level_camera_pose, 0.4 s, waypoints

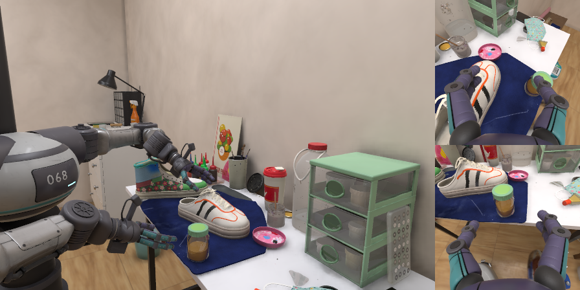R -118 287 530, 69 42 59, 65 1 -76, 72, tips 0 -42 96, 8 41 97, -8 41 97. L -37 235 698, 75 55 -37, -45 0 -90, 66, tips 0 39 96, 8 -38 97, -8 -38 97. Camera 388, 0 18 98, 100 0 0
R470572382569542559565501424072t500500500i500500500m500500500 L491559425575555463455500410066t500500500i500500500m500500500

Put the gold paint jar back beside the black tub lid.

L481581407567555450440501420066
